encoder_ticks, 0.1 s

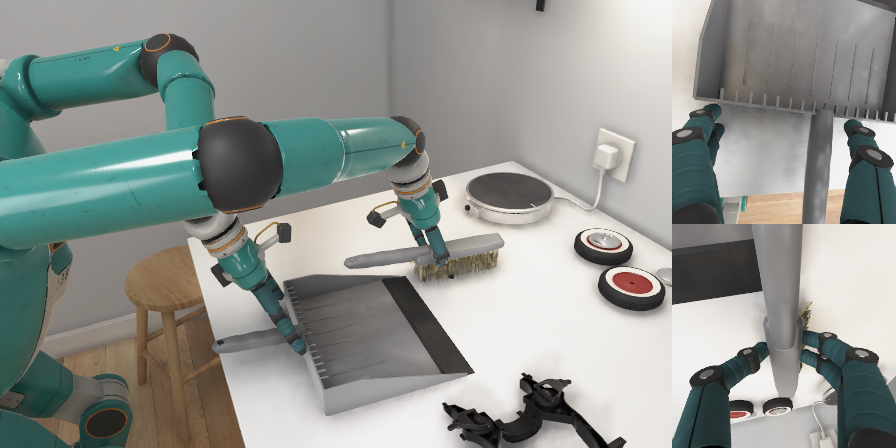R joints 121 53 -102 67 100 -54 -43, 720 -186 59, 34 9 -94, 12 98 14, 30, tips 0 -23 145, 12 24 146, -12 24 146. L joints 134 7 -96 83 -101 66 22, 441 -224 41, 37 -14 -92, 0 -99 15, 126, tips 0 75 145, 12 -74 147, -12 -74 147. Torso joints 359. Camera 320 -840 568, 28 81 -51, 93 -36 -6
3427,2655,890,2808,3191,1434,1562,30,0,-23,145,12,24,146,-12,24,146,3568,2126,950,2994,900,2798,2300,126,0,75,145,12,-74,147,-12,-74,147,359

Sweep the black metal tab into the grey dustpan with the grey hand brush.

3439,2670,862,2832,3169,1435,1666,15,0,0,135,12,5,140,-12,4,139,3566,2114,947,2970,910,2806,2279,126,0,75,145,12,-74,147,-12,-74,147,359
